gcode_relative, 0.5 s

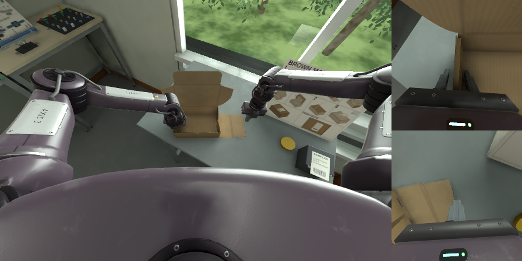R 509 -293 45, -1 0 -100, -13 -99 1, 0. L 504 118 28, 46 14 -88, -2 -99 -17, 36. Base. Head 0 63. Camera 117 0 679, 45 0 -89, 0 -100 0

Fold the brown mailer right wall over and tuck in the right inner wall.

T1 G91 G1 X2.9 Y-12.3 Z-9.8 A0.4 B-0.5 C6.5 S0.3
